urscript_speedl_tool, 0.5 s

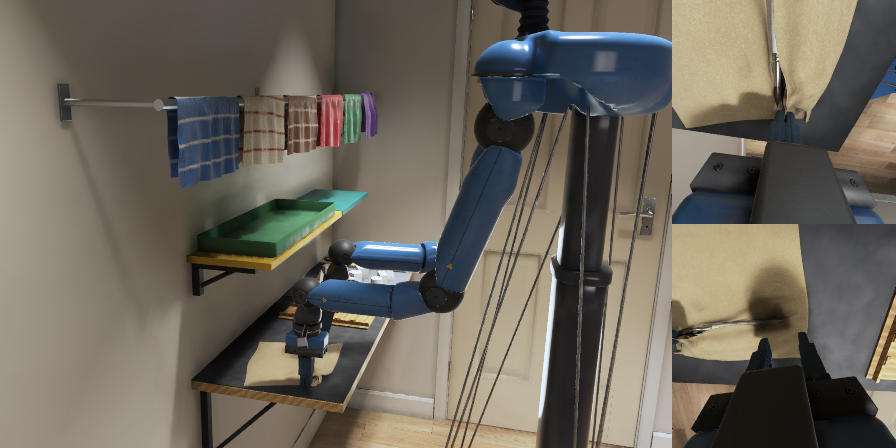R -22 641 1542, -21 98 5, 1 -5 100, 40. L -61 691 1341, -1 100 0, 96 1 -27, 3. Base. Camera 1468, 0 22 98, 100 -2 0

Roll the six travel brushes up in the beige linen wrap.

speedl(in_tool([0.000, 0.000, 0.000, 0.00, 0.00, 0.00]), a=5) # right
rq_move(146) # right
speedl(in_tool([-0.001, 0.003, -0.013, 0.00, 0.00, 0.00]), a=5) # left
rq_move(246) # left
set_base([0.000, 0.000, 0.000])
